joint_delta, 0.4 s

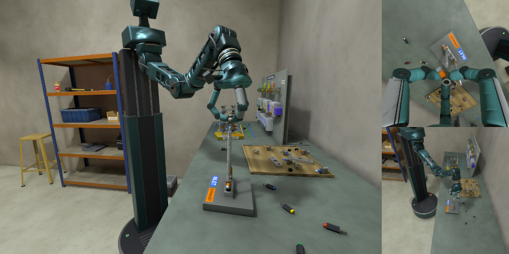R joints -1 61 66 -15 -89 -160, 693 -14 249, 1 1 -100, -92 39 0, 18, tips 0 -19 136, 15 9 136, -14 8 136. Torso joints 713. Base. Camera 1047 -380 342, -82 53 -20, 55 84 -3

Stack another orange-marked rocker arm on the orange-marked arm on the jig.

R509482496506523505485t500501499i497498498m502499499 B500500500
